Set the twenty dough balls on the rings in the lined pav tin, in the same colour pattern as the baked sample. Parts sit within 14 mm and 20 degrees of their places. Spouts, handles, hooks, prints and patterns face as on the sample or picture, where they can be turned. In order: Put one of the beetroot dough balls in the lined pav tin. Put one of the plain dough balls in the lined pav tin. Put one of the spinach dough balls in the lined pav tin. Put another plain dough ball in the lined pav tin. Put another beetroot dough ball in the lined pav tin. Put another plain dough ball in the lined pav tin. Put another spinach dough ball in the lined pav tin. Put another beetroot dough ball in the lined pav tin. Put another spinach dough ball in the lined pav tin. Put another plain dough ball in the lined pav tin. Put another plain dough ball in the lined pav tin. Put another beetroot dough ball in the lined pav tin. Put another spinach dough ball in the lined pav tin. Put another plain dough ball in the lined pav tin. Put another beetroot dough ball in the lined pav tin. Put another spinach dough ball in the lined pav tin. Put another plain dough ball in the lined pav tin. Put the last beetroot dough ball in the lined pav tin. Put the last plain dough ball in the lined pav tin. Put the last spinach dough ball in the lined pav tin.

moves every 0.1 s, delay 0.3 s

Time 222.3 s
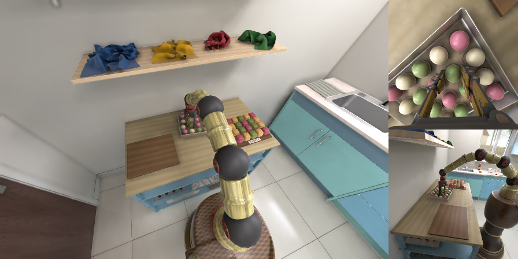C550 R494710437500600500409500541045e519587350

hold
R501491499
R501483499
R501474499
R501469498500500500540
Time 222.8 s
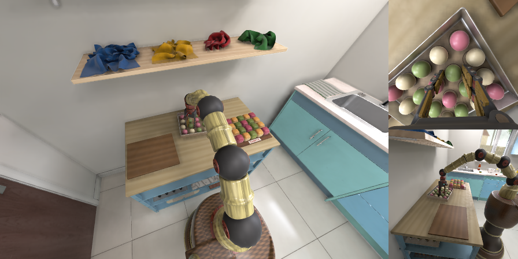C550 R494710437500600500409500541051e519587350

R502461494500500501540
R504458488500500500540
R506457484500500500540
R506460480500500500540
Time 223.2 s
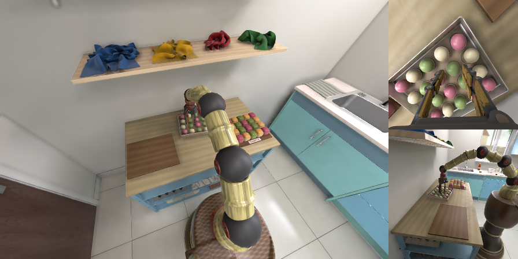C550 R495699437500600500409500541051e519582347

R506467481500500500540
R505475484499500500540
R504484489499500500540
R503490494499500500540
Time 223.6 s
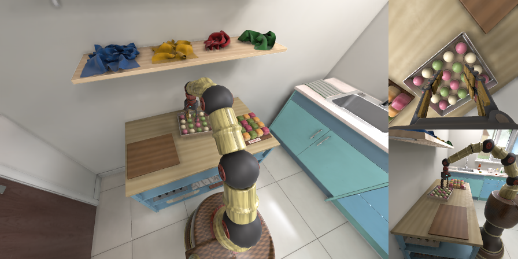C550 R496681430500600501409499541063e522569338

R502494496499500500540
R501496498500500500538
hold
R501498498
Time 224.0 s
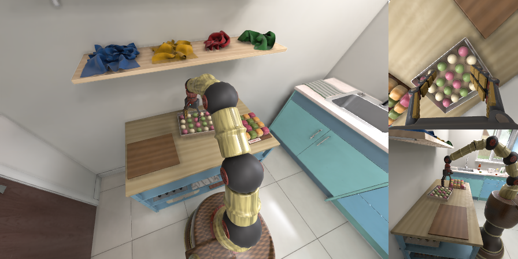C550 R498676426500600500409500541098e523563334

hold
hold
hold
hold
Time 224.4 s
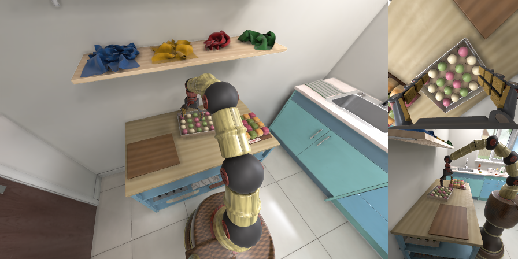C550 R498675426500600500409500541131e523562333

hold
hold
hold
hold
